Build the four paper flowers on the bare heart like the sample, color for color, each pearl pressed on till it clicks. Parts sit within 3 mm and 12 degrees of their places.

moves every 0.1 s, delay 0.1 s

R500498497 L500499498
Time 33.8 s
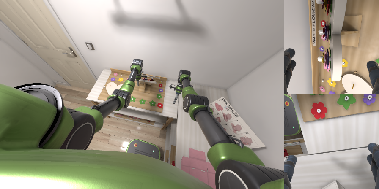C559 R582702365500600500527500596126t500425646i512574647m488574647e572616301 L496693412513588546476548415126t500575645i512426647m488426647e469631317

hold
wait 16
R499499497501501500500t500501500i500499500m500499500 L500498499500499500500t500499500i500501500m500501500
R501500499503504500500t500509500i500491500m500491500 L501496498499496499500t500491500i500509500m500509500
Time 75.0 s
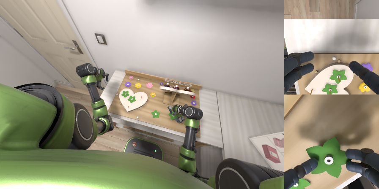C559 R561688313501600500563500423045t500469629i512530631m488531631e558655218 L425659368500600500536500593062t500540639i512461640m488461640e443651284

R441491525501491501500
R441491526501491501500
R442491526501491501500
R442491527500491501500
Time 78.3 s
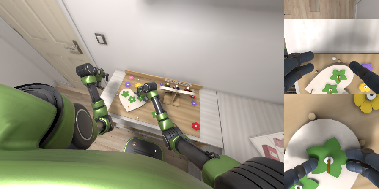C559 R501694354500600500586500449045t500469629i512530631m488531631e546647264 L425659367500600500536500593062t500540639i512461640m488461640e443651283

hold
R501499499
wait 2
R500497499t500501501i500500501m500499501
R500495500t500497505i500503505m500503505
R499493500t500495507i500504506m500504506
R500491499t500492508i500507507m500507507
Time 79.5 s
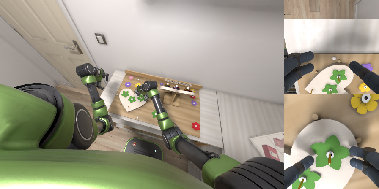C559 R501689354500600500586500449062t500460638i512539640m488539640e545647264 L425659367500600500536500593062t500540639i512461640m488461640e443651283

R510473486500504500500
R520480472500509500500
R530491458500514500500
R537500450500517500500
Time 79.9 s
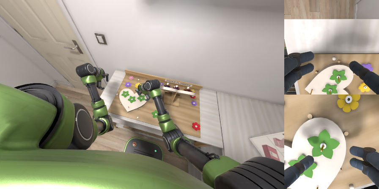C559 R507680346500600501581500441063t500460639i512539640m488539640e548650257 L425659367500600500536500593062t500540639i512461640m488461640e443651283

R541508448500519500500
R543513449500519499500
R543515450499519499500
R542516452499518500500
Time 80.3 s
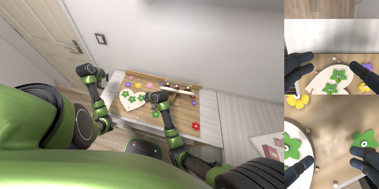C559 R519683331500600501568501426062t500460639i512539640m488539640e554654242 L425659367500600500536500593062t500540639i512461640m488461640e443651283

R536517460500516500500
R528518469500512500500
R516513482
R507507491
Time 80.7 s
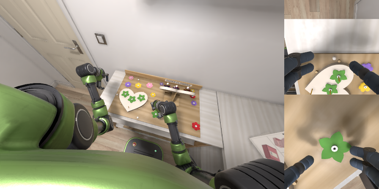C559 R531689318500600500553501415062t500460639i512539640m488539640e560655223 L425659368500600500536500593062t500540639i512461640m488461640e443651284

R502501498500501500500
hold
hold
R500510499500499500500
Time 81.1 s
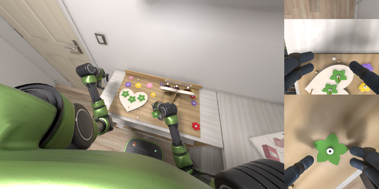C559 R532690317500600500552500414062t500460639i512539640m488539640e561655220 L425659368500600500536500593062t500540639i512461640m488461640e443651283

R499519500500498500500
R500521499
R500515500500499500500
R500508499
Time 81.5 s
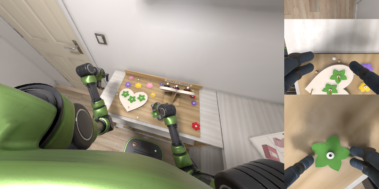C559 R532696317500600500553500415062t500460639i512539640m488539640e561655219 L425659368500600500536500593062t500540639i512461640m488461640e443651283

R500503499
hold
hold
R501504499t500504494i500495494m500495494
R501507499t500512491i500488491m500488491
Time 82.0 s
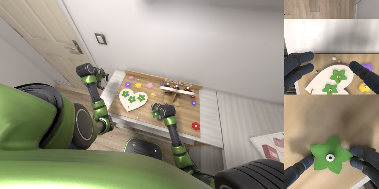C559 R532697317500600500553500415062t500460639i512539640m488539639e561655219 L425659368500600500536500593062t500540639i512461640m488461640e443651283

R501508499t500512492i500488492m500489492
R500505499t500501500i500500499m500500499
Rt500499500i500502500m500501500
R500503499t500500498i500500498m500500498
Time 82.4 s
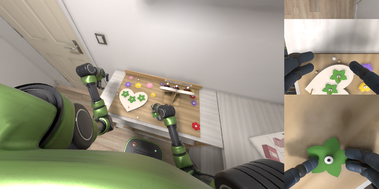C559 R532699317500600500553500415044t500469631i512530632m488530632e561655219 L425659368500600500536500593062t500540639i512461640m488461640e443651284

Rm500499498
hold
R501500499t500503499i500497500m500497500
R501497499
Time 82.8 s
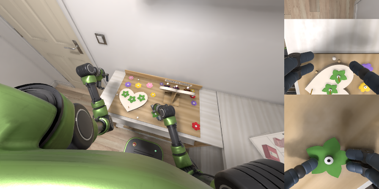C559 R532699317500600500553500415045t500469629i512531630m488531630e561655219 L425659368500600500536500593062t500540639i512461640m488461640e443651284

R500492499
R499488499500499500500
R491483499500496500500
R481480500500492500500
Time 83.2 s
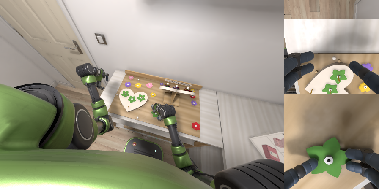C559 R532697317500600500554500416044t500469629i512530631m488530631e561655219 L425659368500600500536500593062t500540639i512461640m488461640e443651283

R466479501500487500500
R454481503500483500500
R447483503500480500500
R445484503500479501500
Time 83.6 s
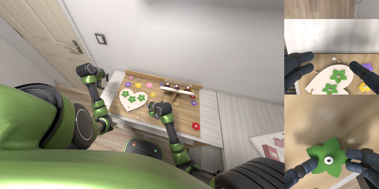C559 R522691318500600500564500423044t500469629i512530631m488530631e560655225 L425659368500600500536500593062t500540639i512461640m488461640e443651283

R445483502500479501500
R445483502500479501500
R445483502501479501500
R445485503501479501500
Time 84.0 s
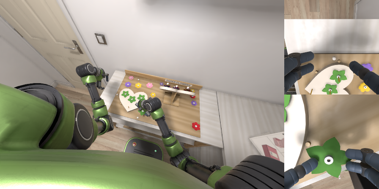C559 R500684319500600500584500445044t500469629i512530631m488530631e553655238 L425659368500600500536500593062t500540639i512461640m488461640e443651283

R445489504500479501500
R447493505500480500500
R454499505499482500500
R464503504500486500500
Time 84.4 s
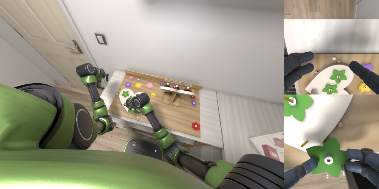C559 R480681321501600500595500468044t500469629i512530631m488530631e543651249 L425659368500600500536500593062t500540639i512461640m488461640e443651283

R478504502500491501500
hold
hold
hold
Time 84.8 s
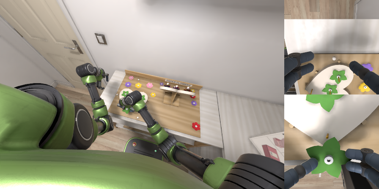C559 R473682322500600500598500478044t500469629i512530631m488530631e540650251 L425659367500600500536500593062t500540639i512461640m488461640e444651283

hold
R505503515
R508506528
R508507528
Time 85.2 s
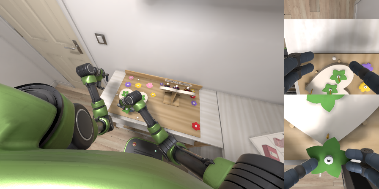C559 R473683323500600500598500478044t500469629i512530631m488530631e540650252 L425659368500600500536500593062t500540639i512461640m488461640e443651283

R504507514
R501506503
R500506498
R501508498
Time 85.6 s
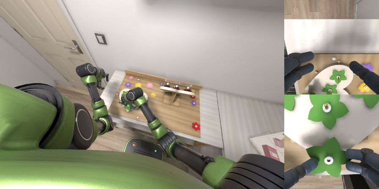C559 R475685330500600500598500478044t500469629i512530631m488530631e539648256 L425659367500600500536500593062t500540639i512461640m488461640e443651283

R501511498
R501518499
R501523499
R501519499
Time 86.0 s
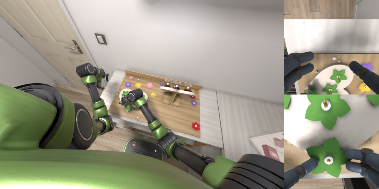C559 R475689330500600500598500478044t500469629i512530631m488530631e540649256 L425659367500600500536500593062t500540639i512461640m488461640e443651283

hold
hold
hold
R499497499
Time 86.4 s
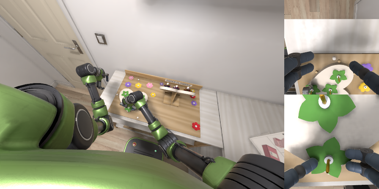C559 R475694330500600500598500478044t500469629i512530631m488530631e540649255 L425659367500600500536500593062t500540639i512461640m488461640e443651283

R498495500t500500502i500500502m500500502
R498492500t500496506i500505506m500505506
R499491499t500494507i500508508m500508508
R500487499t500492507i500507507m500507507
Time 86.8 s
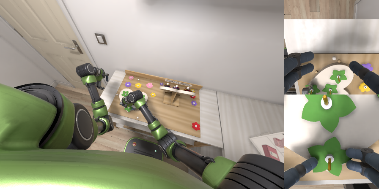C559 R474692330500600500598500478053t500465635i512535636m488535636e540649255 L425659367500600500536500593062t500540639i512461640m488461640e443651283

R501483498
R501475499
R503471498500501500500
R516473495500504500500
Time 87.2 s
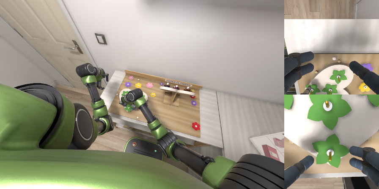C559 R474686330500600500598500478062t500460639i512539640m488539640e539649256 L425659367500600500536500593062t500540639i512461640m488461640e443651283

R533479491500508500500
R550487486499511500500
R559493484499513500500
R563498482499514500500
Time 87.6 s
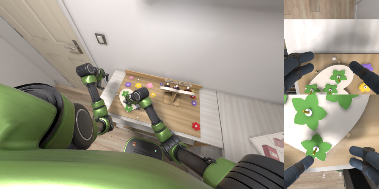C559 R486679327499600500595501469062t500460639i512539640m488539640e544651252 L425659367500600500536500593062t500540639i512461640m488461640e444651283

R563500482500515500500
R563501482500515499500
R563502482500515499500
R564503482499515499500
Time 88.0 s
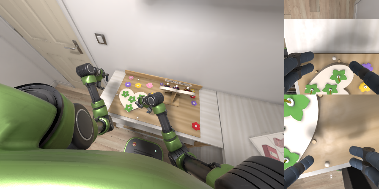C559 R508679321499600500588501452062t500460639i512539640m488539640e553654240 L425659367500600500536500593062t500540639i512461640m488461640e443651283

R564503483499515500500
R564504483500514499500
R563504483500514499500
R563505483499514499500
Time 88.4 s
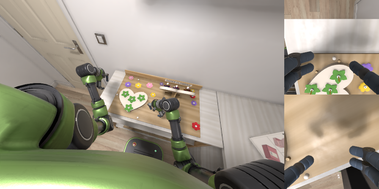C559 R531681316499600499578501437062t500460639i512539640m488539640e559655227 L425659368500600500536500593062t500540639i512461640m488461640e443651283

R564504483499514499500
R564505483499514499500
R564505483499515499500
R564505484499515499500
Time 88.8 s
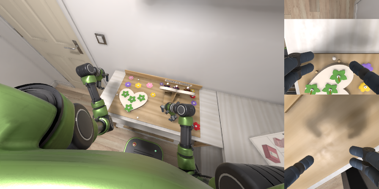C559 R553682310498600499566500424062t500460639i512539640m488539640e558655217 L425659368500600500536500593062t500540639i512461640m488461640e443651283

R564505483499515499500
R564505483500514499500
R563505482500514499500
R563506480500515498500
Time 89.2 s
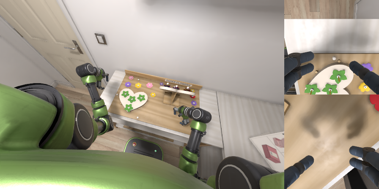C559 R575684304498600498551500414062t500460639i512539640m488539640e554654214 L425659368500600500536500593062t500540639i512461640m488461640e443651283

R563507479500515498500
R563508478501515498500
R561509479501515498500
R552511481501513498500
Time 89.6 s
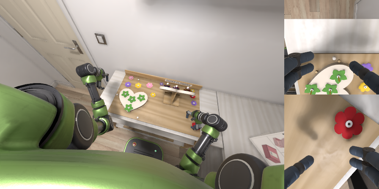C559 R597686297499600499534500406062t500460639i512539640m488539640e551654217 L425659368500600500536500593062t500540639i512461640m488461640e443651283

R541512485500510499500
R525509490500506499500
hold
hold
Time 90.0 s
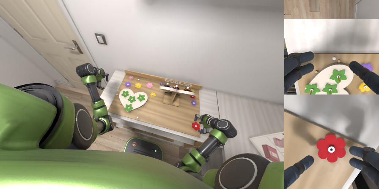C559 R610690292499600500523500403062t500460639i512539640m488539640e551655221 L425659368500600500536500593062t500540639i512461640m488461640e443651283

hold
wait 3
R500500500
hold
hold
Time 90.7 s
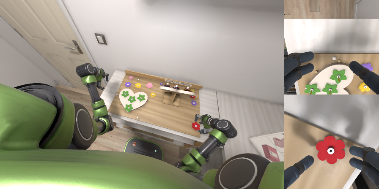C559 R611690292500600500523500403062t500460639i512539640m488539640e551655221 L425659368500600500536500593062t500540639i512461640m488461640e443651283

R500500499
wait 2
R500510499
R500519498500501500500
R499521498
R500515498
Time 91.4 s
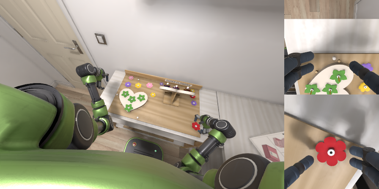C559 R611693292500600500522500403062t500460639i512539640m488539640e550655220 L425659368500600500536500593062t500540639i512461640m488461640e443651283

R500508499
hold
hold
R500502500t500504494i500496494m500496494
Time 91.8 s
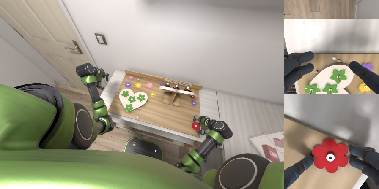C559 R611697292500600500522500402062t500460639i512539640m488539640e550655220 L425659368500600500536500593062t500540639i512461640m488461640e443651284

R500504500t500505493i500495493m500495493
R500505499t500505493i500496493m500496493
R500504499t500505495i500496495m500496495
Rt500505497i500501500m500499499
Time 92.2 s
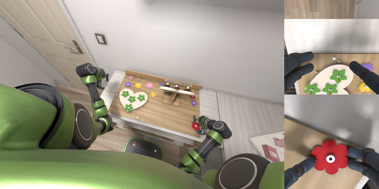C559 R610698292500600500522500402052t500465632i512534634m488534634e550655219 L425659368500600500536500593062t500540639i512461640m488461640e443651283

Rt500505499m500501501
Rt500505500
Rt500502500i500500501
R500499499t500501499i500497499m500497499
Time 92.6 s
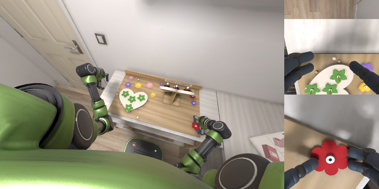C559 R611699292500600500522500402047t500470630i512535633m488534633e550655219 L425659368500600500536500593062t500540639i512461640m488461640e443651284

R500496498
R500492498
R499488500
R490485505500498500500
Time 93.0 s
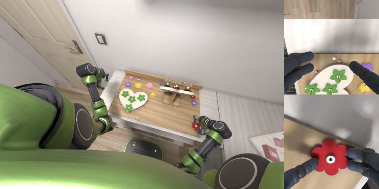C559 R610697292500600500522500402046t500470629i512533633m488533632e550655219 L425659368500600500536500593062t500540639i512461640m488461640e443651284

R478484511500495500500
R462485518499492501500
R451487523499489501500
R444489526499488501500
